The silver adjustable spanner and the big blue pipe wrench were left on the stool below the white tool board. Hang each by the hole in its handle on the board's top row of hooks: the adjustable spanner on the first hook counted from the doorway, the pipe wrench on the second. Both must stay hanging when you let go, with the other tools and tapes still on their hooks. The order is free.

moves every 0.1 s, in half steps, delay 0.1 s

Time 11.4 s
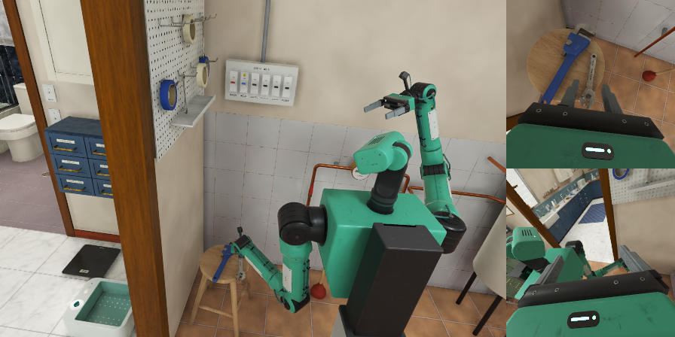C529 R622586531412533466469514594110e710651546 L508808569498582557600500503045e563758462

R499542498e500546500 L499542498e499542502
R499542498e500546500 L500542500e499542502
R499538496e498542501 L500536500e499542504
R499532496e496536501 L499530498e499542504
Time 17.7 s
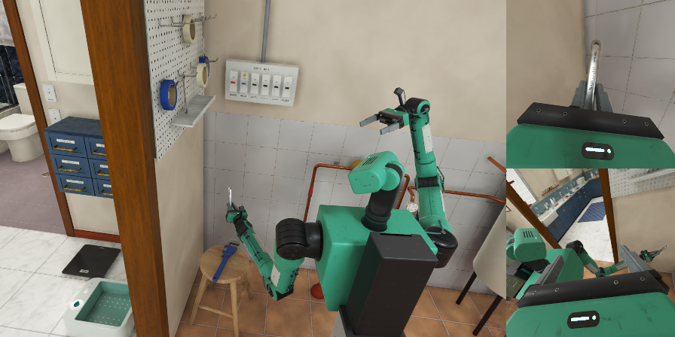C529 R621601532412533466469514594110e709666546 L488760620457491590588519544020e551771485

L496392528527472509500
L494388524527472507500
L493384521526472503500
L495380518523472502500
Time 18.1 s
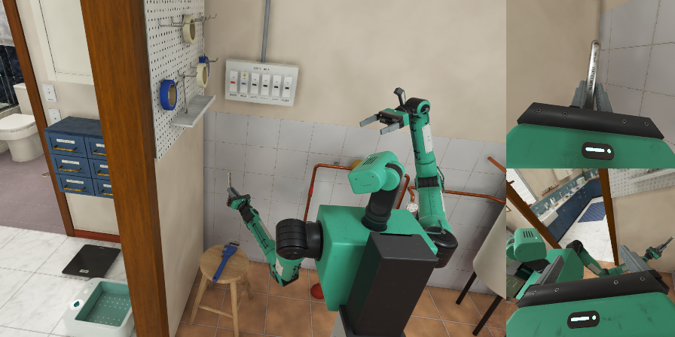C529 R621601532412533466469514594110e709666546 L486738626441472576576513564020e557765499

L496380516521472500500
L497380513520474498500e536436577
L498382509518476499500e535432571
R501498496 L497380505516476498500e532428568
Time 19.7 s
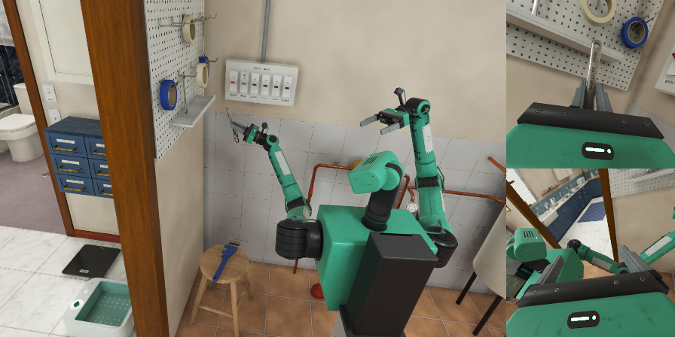C529 R622601532412533466469514594110e709666546 L485644627408469522527485595020e571710544

L504386472499490490500e500410523
L506386469499492488500e491414519
L505390465499494488500e486418516
L503390460497494488500
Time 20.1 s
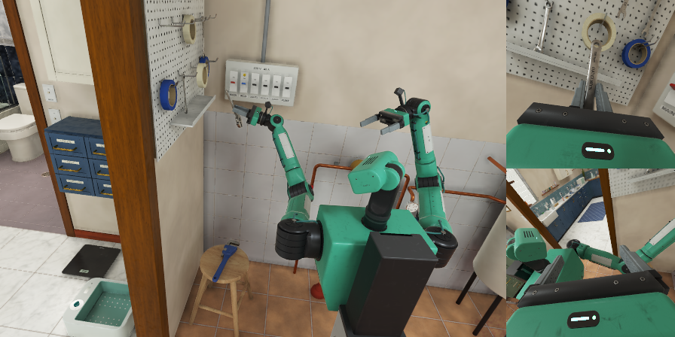C529 R622601532412533466469514594110e709666546 L486618621404477515519484597020e571692549

L502392454497494488500
L505394451497494488500
L504396447496494487500
L505400443494496487500
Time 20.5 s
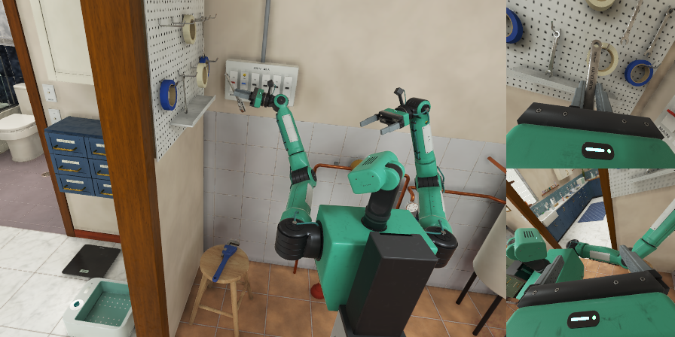C529 R622601532412533466469514594110e709666546 L487596612401487511513486598020e571673550

L504402439494498487500
L504404434496498487500
L503408431496498487500
L502410425494500485500
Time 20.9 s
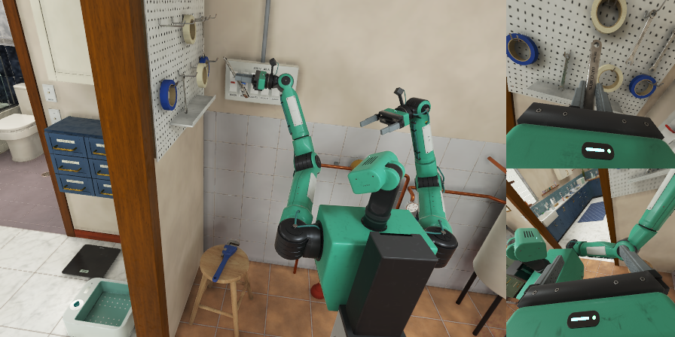C529 R622601532412533466469514594110e709666546 L488576600400498509509489599020e571653547

L501414423494500485500
L502416418494500485500
L501422416494500487500
L500426413494502487500
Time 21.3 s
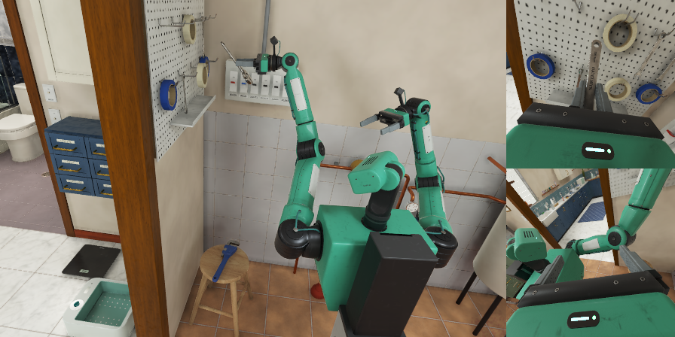C529 R622601532412533466469514594110e709666546 L488558584401509509508493599020e571634540

L499430409494502485500
L499430407494504485500
L494432406494504487500
L488438412495502489500
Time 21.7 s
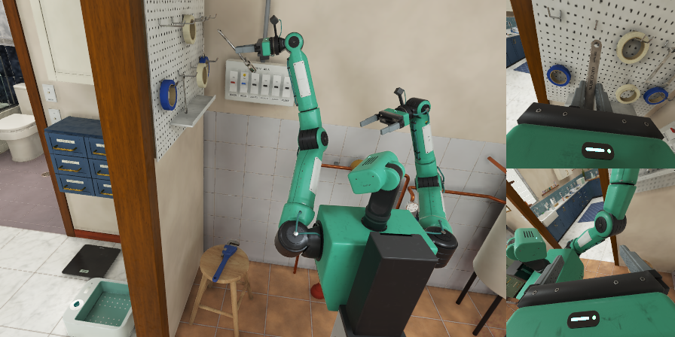C529 R622601532412533466469514594110e709666546 L488544565403520510510497599020e569618531

L480446422495502489500
L468454432495502491500
L458462441
L447470451499500498500
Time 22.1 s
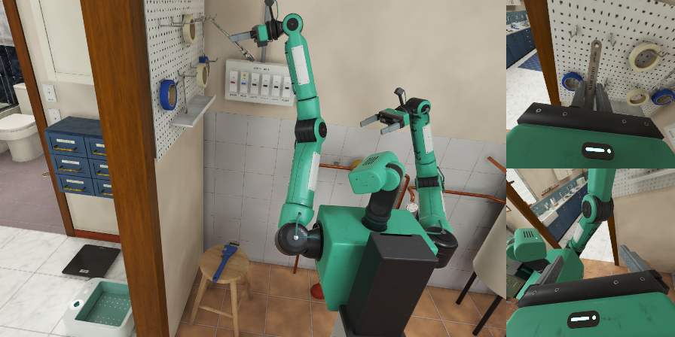C529 R622601531412533466469514594110e709666546 L483533550404527510511500599020e562604520

L443478460
L450484469
L464488477
L484492486
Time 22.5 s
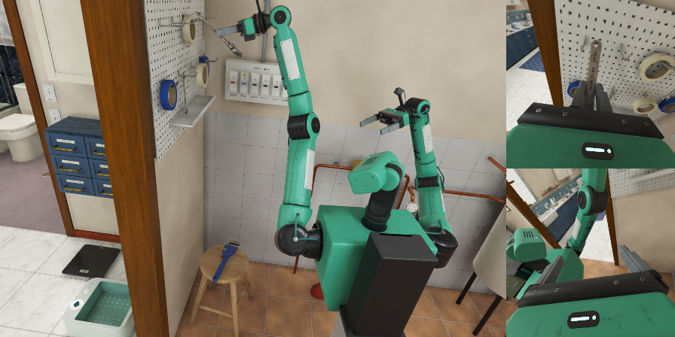C529 R621601532412533466469514594110e709666546 L472529542405528510511500599020e554599515

hold
hold
hold
hold
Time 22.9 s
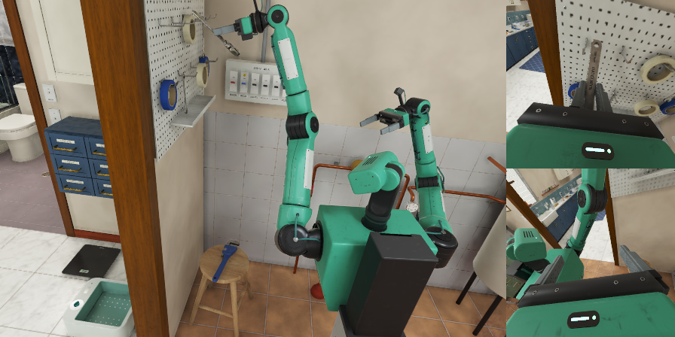C529 R622601532412533466469514594110e709666546 L471529542405528510511500599020e553598515

L501496496
L497498488
L488502479499502498500
L481506470499504496500
L477508463
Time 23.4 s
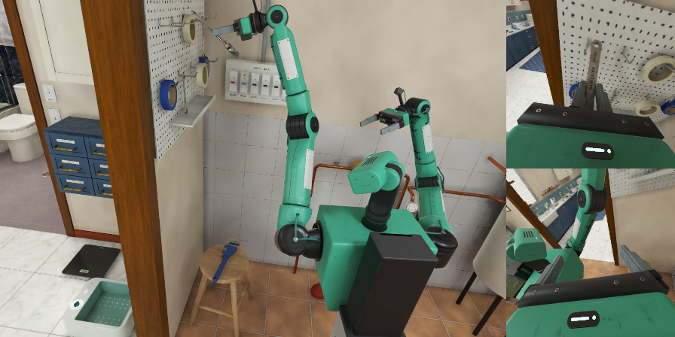C529 R622601532412533466469514594110e709666546 L470529540405528511511500599020e553598514

L481508468499502498500
L489508482
L494508493
L495508497
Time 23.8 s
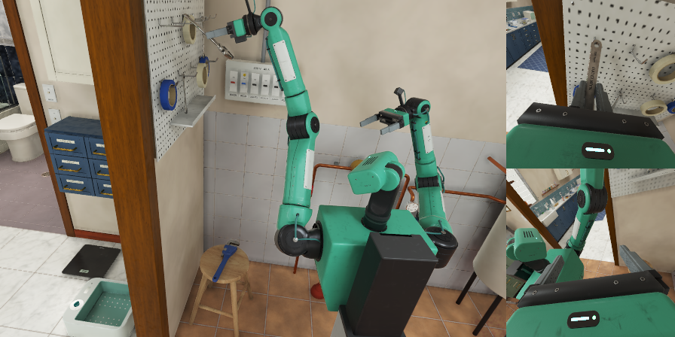C529 R621601531412533466469514594110e709666546 L465531535405530512513501599020e554598515

L491510498
L489514497
L487516497500500506500
L485518498502500514500
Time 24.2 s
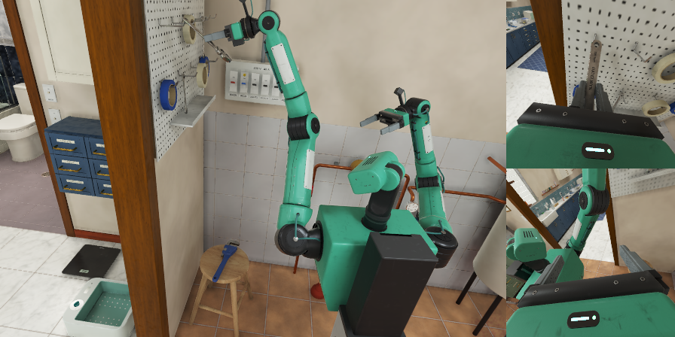C529 R622601532412533466469514594110e709666546 L463534535405530512513501599020e555600517

L484520500502500522500
L484522500504500528500
L479522500504500530500
L477522498502498531500
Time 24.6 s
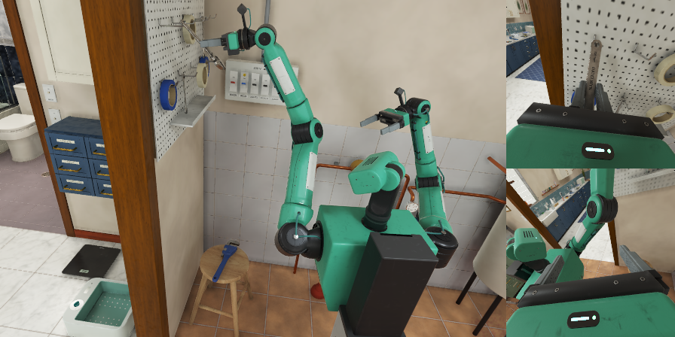C529 R622601532412533466469514594110e709666546 L460538536403519513513501599020e561609525

L476518496503498532500
L472516497503500532500
L475512499505500532500
L475510499505500532500
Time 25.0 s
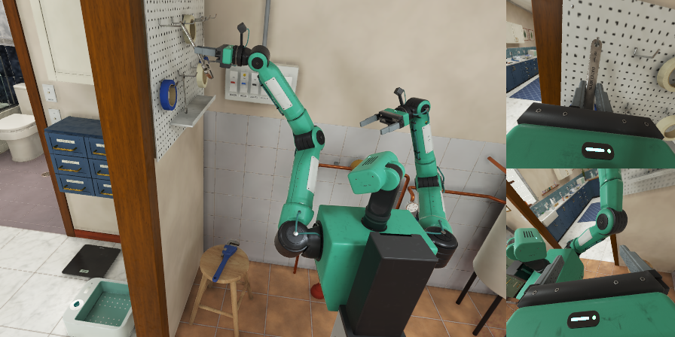C529 R621601532412533466469514594110e709666546 L454543536401493513513502599020e566619533

L473508499503500532500
L471506500503500532500e483540528
L471504500503500532500e470546533
L469506500503500532500e458552535
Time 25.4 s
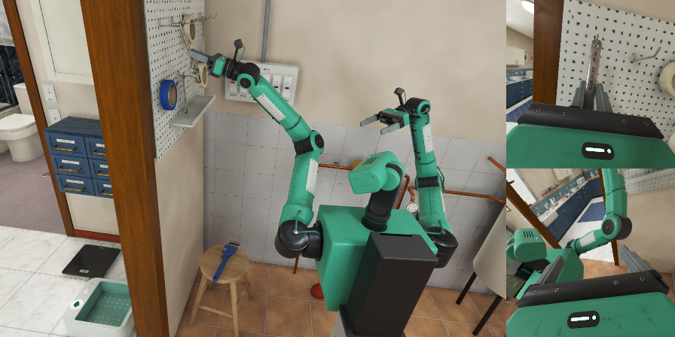C529 R622601531412533466469514594110e709666546 L449546537406470512512502599020e566626537

L470504498504500530500e446560536
L476504496503500526500e432568538
L485500498504500520500
hold
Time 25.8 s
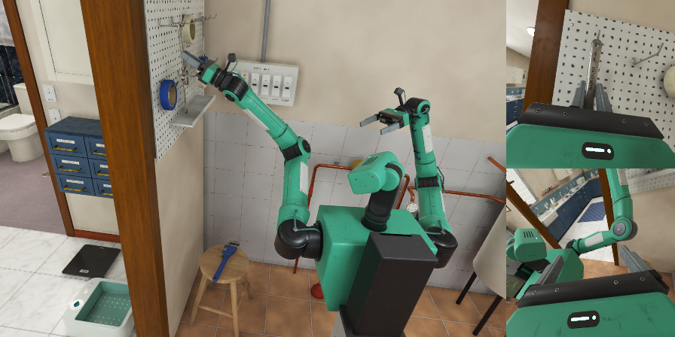C529 R621601532412533466469514594110e709666546 L443547537414450511512502599020e555638545

hold
hold
hold
hold
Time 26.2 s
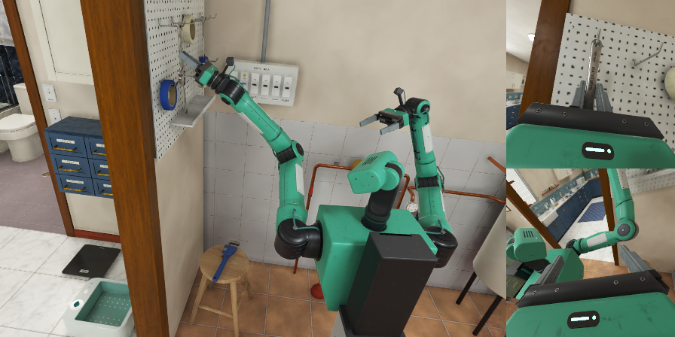C529 R621601532412533466469514594110e709666546 L442548537416447511512501599020e551642546

hold
L499496496
L500496494
hold
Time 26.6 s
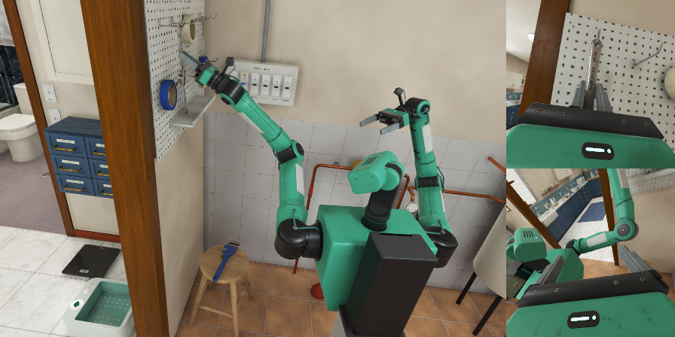C529 R621601532412533466469514594110e709666546 L442548538416447511512502599020e551642546

hold
hold
L501498498500500500522
hold
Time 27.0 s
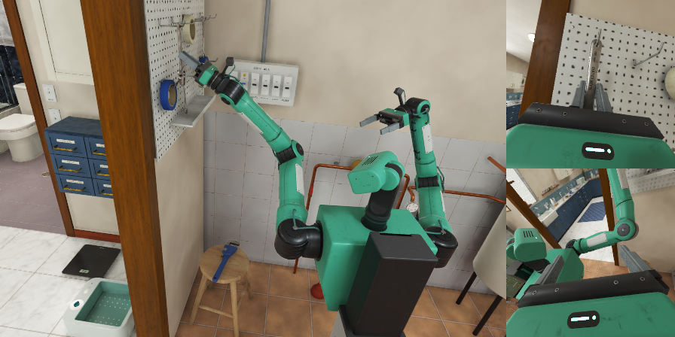C529 R621601532412533466469514594110e709666546 L442548537416447511512502599021e551642546

hold
hold
L505502496
L519506495
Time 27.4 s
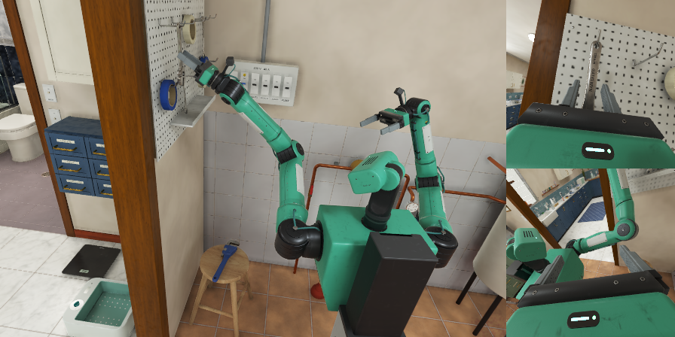C529 R622601532412533466469514594110e709666546 L442548537416447511512502599042e551642546

L537510492
L552514492
L557516494e554522501
L558518500
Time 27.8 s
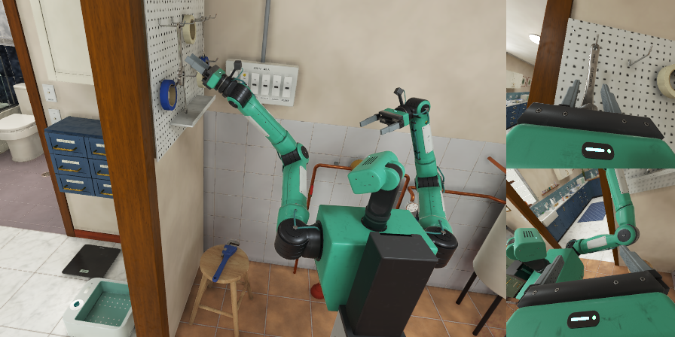C529 R622601532412533466469514594110e709666546 L450550536416447511512502599042e557645547

L563518509e551540504
L571520524e540560509
L576520535e530568510
L580520540e522576511
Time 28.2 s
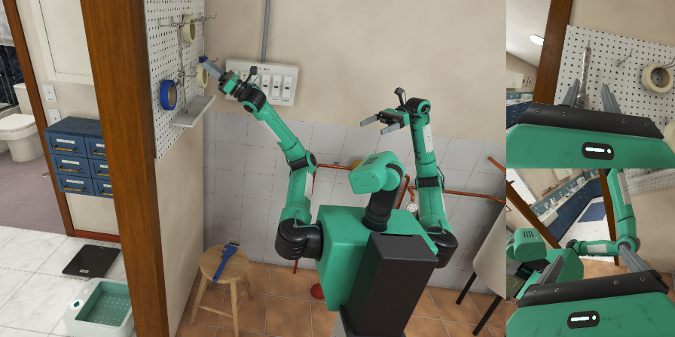C529 R622601531412533466469514594110e709666546 L464555540416447511512502599042e566653548

L575520537e507576510
L565518532e493574510
L548512522e486558508
L533508515e489542505
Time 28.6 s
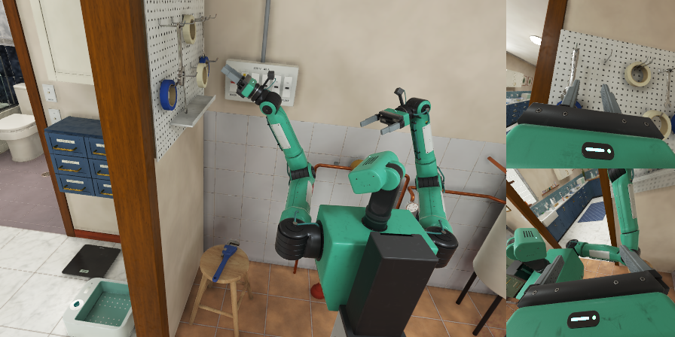C529 R622601532412533466469514594110e709666546 L480559548416447511512502599042e568668550

L519504507e490524503
Le494512502
L501498498
hold
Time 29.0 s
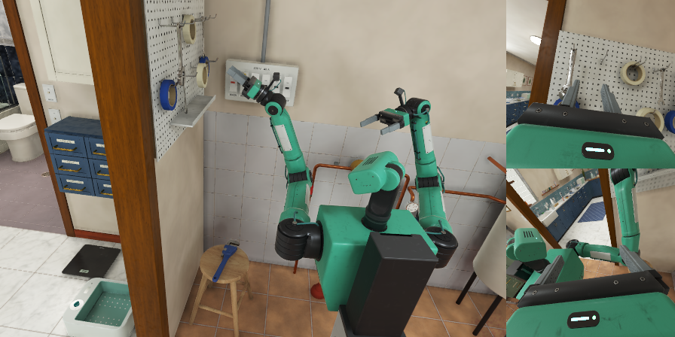C529 R622601532412533466469514594110e709666546 L483560550416447511512502599042e567673551

hold
L495516504501498498500e481524505
L491534511506496492500e471542506
L485556521511492488500e474554503
L482574526514490484500e485560500
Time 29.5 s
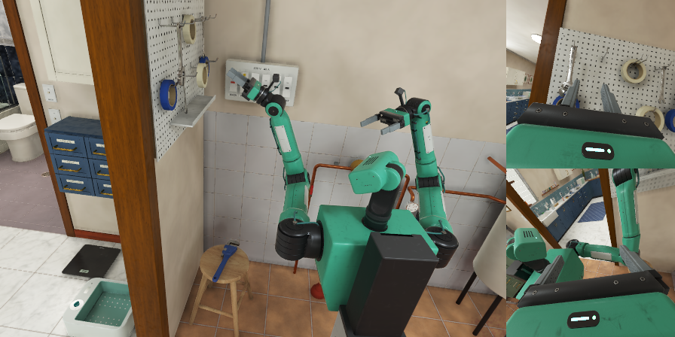C529 R622601531412533466469514594110e709666546 L483563551415449509510500599042e564677551

L484588532515488481500e482566497
L485602533519488478503
L485606535521488478500
L487610535521490478500
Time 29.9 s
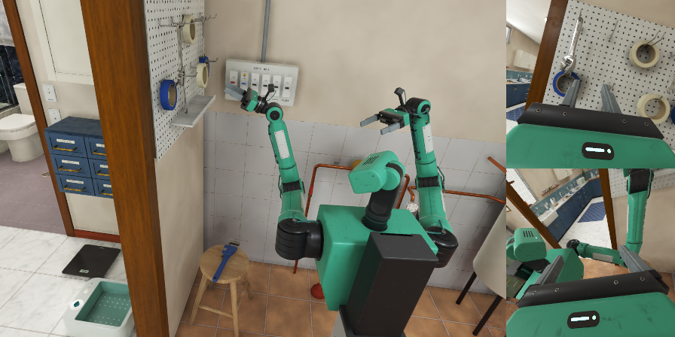C529 R622601532412533466469514594110e709666546 L480582559408460497502488599045e560690551

L493610535519490480500
L497610534519490480504
L499610534521492479500
L499610532521494479503
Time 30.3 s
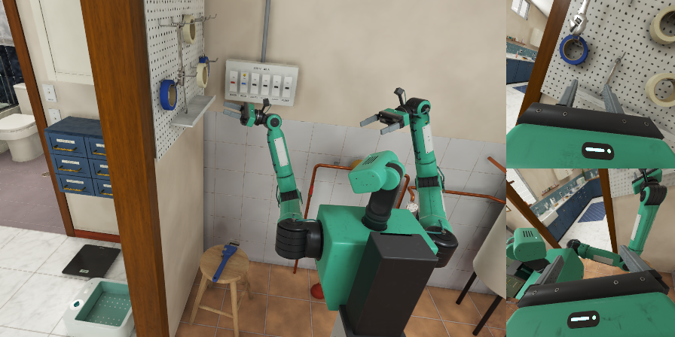C529 R622601532412533466469514594110e709666546 L478606567404476485491474596049e560702548

L500612529521494479500
L500612529521492479500
L498614530519492480500
L496614528519494480505
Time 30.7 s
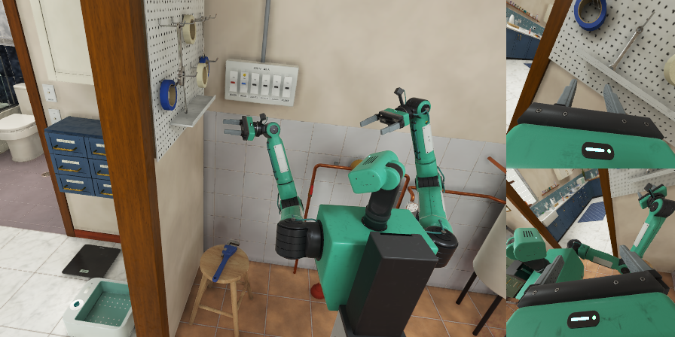C529 R622601532412533466469514594110e709666546 L478630574403493478482462591052e562711545

L492614525521496478500
L490614524521496478500e506524490
L485614521518496476500e500522492
L478614519518496476504
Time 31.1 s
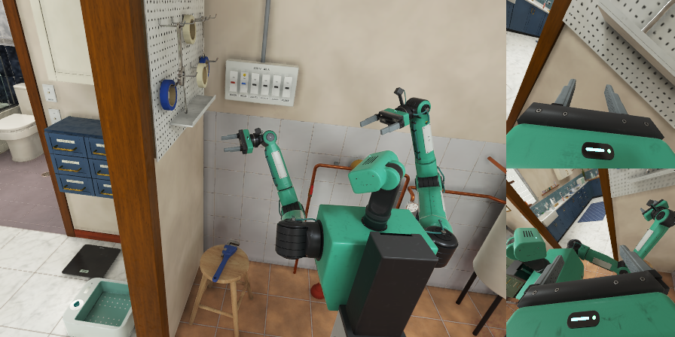C529 R622601532412533466469514594110e709666546 L477654580404511474472453583057e564717542

L474612518520496474500
L474614518520496474503
L473614516520496474500
L475616515519496472500
